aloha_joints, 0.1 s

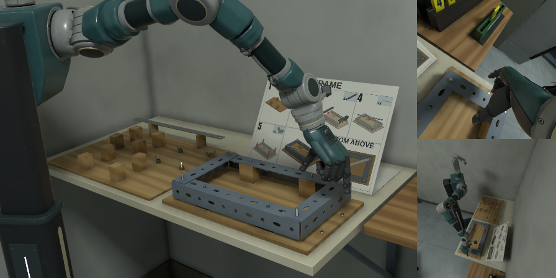R joints 58 125 -116 88 -93 33 -86, 18 -707 110, 21 20 -96, -48 -83 -28, 71, tips 15 -12 123, 16 106 124, 6 43 76, -10 40 67, -21 38 63. Torso joints 805. Base. Camera -1122 -646 633, 92 17 -34, 15 -99 -7
[1.014, 2.174, -2.022, 1.528, -1.620, 0.578, -1.509, 0.74, 0.015, -0.012, 0.123, 0.016, 0.106, 0.124, 0.006, 0.043, 0.076, -0.010, 0.040, 0.067, -0.021, 0.038, 0.063, 0.805, 0.000, 0.000, 0.000]

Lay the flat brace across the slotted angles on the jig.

[0.993, 2.202, -1.978, 1.555, -1.611, 0.601, -1.527, 0.60, 0.015, 0.002, 0.125, 0.015, 0.098, 0.126, 0.006, 0.044, 0.075, -0.010, 0.040, 0.067, -0.021, 0.038, 0.060, 0.805, 0.000, 0.000, 0.000]
